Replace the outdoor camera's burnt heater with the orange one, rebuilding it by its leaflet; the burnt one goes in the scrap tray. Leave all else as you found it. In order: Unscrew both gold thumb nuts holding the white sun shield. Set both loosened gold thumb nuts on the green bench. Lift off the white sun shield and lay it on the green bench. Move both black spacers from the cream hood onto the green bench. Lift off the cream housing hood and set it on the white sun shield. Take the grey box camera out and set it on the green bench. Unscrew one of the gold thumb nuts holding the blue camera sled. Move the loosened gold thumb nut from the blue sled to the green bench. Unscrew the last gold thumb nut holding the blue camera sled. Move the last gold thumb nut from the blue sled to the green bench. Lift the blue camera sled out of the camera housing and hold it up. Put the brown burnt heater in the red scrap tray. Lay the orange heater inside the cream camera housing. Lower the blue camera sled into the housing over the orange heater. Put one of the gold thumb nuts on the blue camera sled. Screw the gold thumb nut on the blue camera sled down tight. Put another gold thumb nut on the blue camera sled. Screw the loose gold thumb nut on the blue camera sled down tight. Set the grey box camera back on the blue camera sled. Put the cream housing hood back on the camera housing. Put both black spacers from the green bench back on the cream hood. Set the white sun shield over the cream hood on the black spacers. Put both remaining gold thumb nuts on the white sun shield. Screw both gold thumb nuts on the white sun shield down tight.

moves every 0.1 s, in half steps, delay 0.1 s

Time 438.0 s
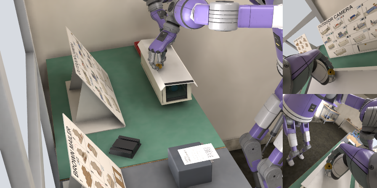C532 R513709684500600501532501405019t514529624i523562625m506563625r490540561e556670755 L501709632500600500585500552017t516470624i524438625m507437625r490460562e557641577

R500500502500618502500t502512497m500494498r500501497 L500500498500616500500r500500497e542498409
R500500500498608501500i499494498 L500500498502608500500
R500500500498602501500r500501497 L500500498502604499500t499487496m499508497r500499497e531498448
R500500500500592500500r500501498 L500500498502592499500
R502500500500584500500 L498500500502584500500
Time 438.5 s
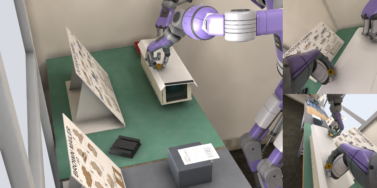C532 R513709684501600501440501420018t515530624i523562625m506563625r490542557e568664765 L501709632501600500591499459017t516469624i524438626m506437625r490459558e565641561

R502500500500578500500 L498500500502576500500t498488496i499508497r500499498
R500500500500580502500r500501499 L498500500500578500500e498560491
R500500500500584500500 L498500500500582500500e488588506
R500500500500588500500 L498500500500588500500e482600525
R500500500500598500500e429534434 L499500498500598500500
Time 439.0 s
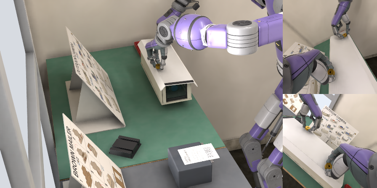C532 R513709684501600500402501480018t515530624i524563625m506564625r490543556e560670759 L501709632501600500543499410017t515470624i524439625m506437625r490458556e563658562

R500500500500604500500t501509498i499495499m500495498e422530420 L499500498502606500500t499489497i499505499m500506498r500499500
R500500500502572500500t500503499i500498499m500498499 L500500500502574500500t500496499i499502499m500503499e470516565
Rt500499500i500501500m500501500 L500500500t500501500i500500499m500499500r500501500
R500500500500502498500i500502500 L500500500498502501500t500501500i500499500r500501500
R500500500500490500500t501499500i500502500m500502500 L500500500498490501500t499502500i500499500m500498500
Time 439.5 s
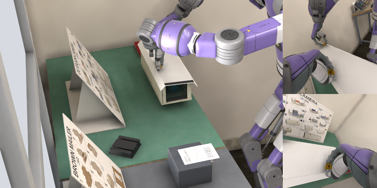C532 R513709684500600500407500536021t514528624i524564625m507565625r490543556e550674748 L501709632500600501486501401020t516471624i524437625m506436626r490458556e558663573

R500500500500456500500t500498500i500503500m500502500 L498500500498456501500t499502500i500498500m500498500
R500500500500418498500t500497500i500503500m500503500 L499500498498418500500t499504500i500496500m500496500
R502500500500402500500 L500498498500402500500t500503500
R501500502498402500500 L502498500502402500500i500498500e531464446
R500500502498408500500i500501500m500501500r500498504 L501500502502410500500r500500501
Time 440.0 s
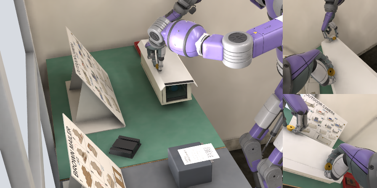C532 R513709683501600501402501481027t515525624i524567625m507568625r490543556e562668761 L501709632500600499542499409028t515475624i524433625m506432626r490458556e565659560

R498498500498410501500r500497506 L500500502502412500500i500499500r500501505e510470484
R498498500498410501500i500501500m500501500r500498508 L500500502502412500500r500501507
R500498500498410500500 L500500500500410500500i499499500r500502506
R500498502498404500500r500500504 L500500500500402500500r500501505
R498500500498400500500e468508478 L498498501500398500500
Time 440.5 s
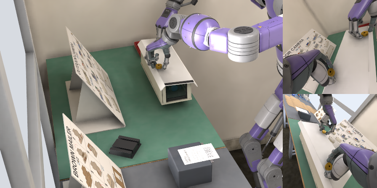C532 R513709684501600501446501416029t515525624i524568625m507569625r490540564e567665764 L502709632500600500594500466029t515476624i524432625m506431626r490460563e564655561

R498500500498392500500 L498500501500390500500
R498500500498388500500r500500501 L498500500500388500500r500499501e458500583
R500500500498384500500 L498500500500384500500
R500498498500386500500 L498498500498386500500r500500501e464506600
R500500498500384500500 L501502502499384498500e468486610
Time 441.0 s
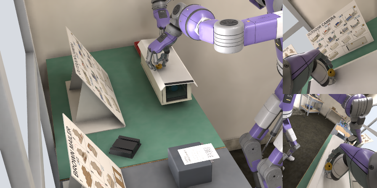C532 R512709684501600499538499407029t515525624i524569625m507569625r490540566e552670751 L501709632499600501582500558029t516476624i523431625m506431626r490460566e554655581

R500500500500408500500t500504500i500496500m500495500 L504502501499408498500t499495500i500504500m500506499e479468592
R500500500502450500500 L502498500498450500500e493470550
R502500500501482502500t500504500i500496500m500495500 L502496500500480500500i500504500m500506500
R502502500502494500500t500504500i500496500m500495500 Lt500501500i500504500m500504500e500486508
R500502500502496500500t501499500i500496500m500495500 L500502500500496500500i500504500m500505500
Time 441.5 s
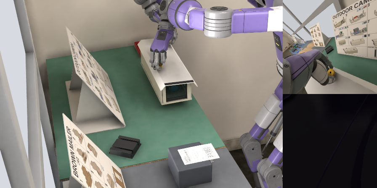C532 R513709684500600499580499440021t514528624i524564625m507564625r490540566e544671742 L501709632500600500540500592021t515473625i523435625m506437625r490460566e552650593

R500500500502496500500t501499500i500496500m499500500 L498500500500496500500i500504500m501500500
R500502500500522500500t501504499i499499500m500498499 L500502500500520498500t501498500i501500500m500501500
R500502502500566500500t501511497i499498499m500497498r500500498 L500500502500568500500t501492498i500501499m500503498r500500499e511482445
R500500502500602500500t501515496i499496498m500494497r500500497 L500500502500602500500t501487497i499504498m500506497r500500497
R502500500500616500500t501512497m500495498e572480580 L502500500500614500500i499505498
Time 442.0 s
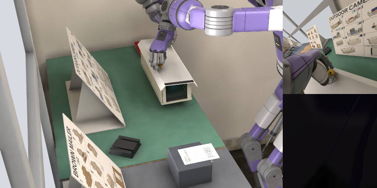C532 R512709684500600500560500420019t514529624i524563625m506562625r490540565e550671750 L501709632500600500565500576019t515472624i524438625m506438625r490460566e554647584

R502500500500616500500t502512497i499494498m499494497r500500497 L502498500500614500500t500489497i499506498m500506497r500500497
R502500500500616500500t503513497m499493498r500500497 L502498500500616500500t500488497m500507497r500500497
R502498500500614500500 L500498500502614500500t500488497i499507498m499508497r500500497
R502498500498608501500r500501497 L500498498502608500500r500500497e539508431
R502500500498598501500 L502500499502596500500t499488497r500500497
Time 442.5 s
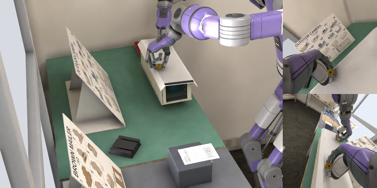C532 R512709684501600501463502407018t514530624i524563625m506562625r490540561e566664764 L501709632500600500599500485017t516471624i524438625m506439625r490460561e563648562

R502500500500590502500 L500500498500588498500m500508497
R502500499500584500500r500501497 L500500498500582498500r500499498
R500500498500582500500 L499498498502580500500
R500500498500584502500 L499500498502582499500
R500500498500586502500e449522462 L498498500500586498500t498489497i498507498r500499499e483562527
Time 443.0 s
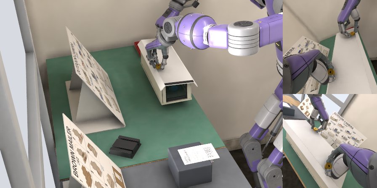C532 R513709684501600500409501459018t514530624i524563625m506562625r490542556e564666762 L501709632499600499560500420017t516470624i524438625m506438625r490459557e565654559

R500500498500594500500 L500500500500592498500
R500500500502604500500 L500500498500602498500
R500498500502588500500 L500500498502588499500t497489497r499499499
R499498498502550500500 L500498500502550499500
L500498500500516498500
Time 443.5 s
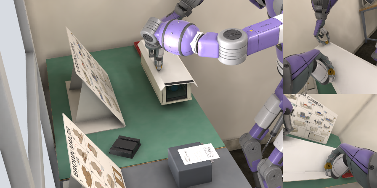C532 R513709684500600500407501537018t514530624i524563625m506562625r490542556e550674748 L501709632499600501485501401017t516470624i524437625m506439625r489457556e558663572

hold
hold
R500498500500498500500t501506498i500497499m500497498r500501500 L500498500499498498500t499494498i499503499m500504498
R500498500500496500500t500501500i500501500m500500501r500500499 L500496500499496498500t501500500i500499500m500501500
R500498500500496500500t500499500m500501500r500499500 L500496500500494500500t500501500m500499500
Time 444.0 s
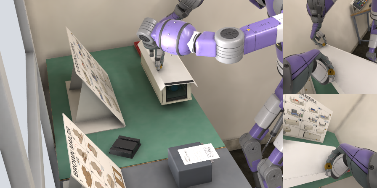C532 R513709684500600500407500537018t514529624i524563625m506562625r490543556e550673748 L501709632500600500485500401018t516471624i524437625m506438626r489457556e558663573

R500498498500488500500t500499500i500502500m500502500r500499500 L500498498500488500500t500501500i500498500m500498500
R500500498500452500500t500498500i500502500m500502499 L500500498500452500500t500502500i500498500m500498500
R500502500500414500500t500498500i500503500m500503500e562464568 L500500500500414500500t500503500i500498500m500497500
R501500502500402500500t500497500m500504500 L502498500500402500500t500503500i500497500m500497500
R501498502500408500500r500500501 L504498501502408500500m500497500r500500501e528460451
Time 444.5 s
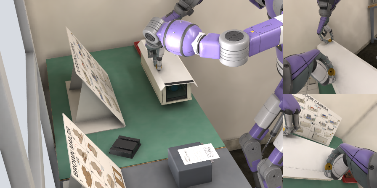C532 R513709683500600501401501488026t514526624i524567625m506566626r490542556e559668758 L501709632500600499534499406026t516474624i524433625m506434626r489457556e563660562

R500500502498410500500i500501500m500503500r500499505 L502502500502410500500m500497500r500502505
R500500500498412500500t501499500i500501500r500499505 L500502500502412499500r501501505e509476486
R500500500498412500500m501501500r500499506 L500500502502414499500t499500500m501498499r501501505e500514500
R500500500498410500500t501500500i500501500r500500505 L500500500500410500500r500501505
R498500501498406500500r500500504 L498500500500404500500r500501505
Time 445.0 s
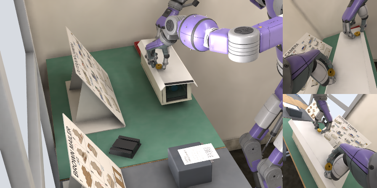C532 R513709683501600501432501426029t515524624i524568625m506569626r490540562e568664765 L502709632501600500587499450029t515475624i524432625m506431625r490459562e565657559

R498500501498398500500r500500503 L498496501500396502500
R500502500500392500500 L498500501498392500500i500499500
R500500498500388500500e440522451 L498500501498388500500e458498585
R500498498498388500500 L498500500498386500500e459494595
R500498500498386500500 L500500500498386500500e464490601
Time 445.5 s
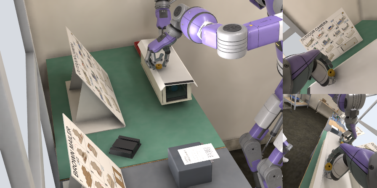C532 R513708684500600500529500404030t515525624i524569625m507569626r490540566e555668755 L501708632500600501587500550030t515475624i524431625m507431625r490460566e556657576

R500502500500386500500 L502504500499386498500e472472604
R500500500502410500500t500505500i500496500m500494500 L502500500498410500500t500495500i500505500m500504500e482458586
R500500500502450500500 L502498499498450500500
R502502500502482500500i500496500m500494500 L502498499498482500500t500495500i500505500m500504500e497482520
R502500500502494500500t500499500i500496500m500494500 L500498500500494498500t500501500i500505500m500504500
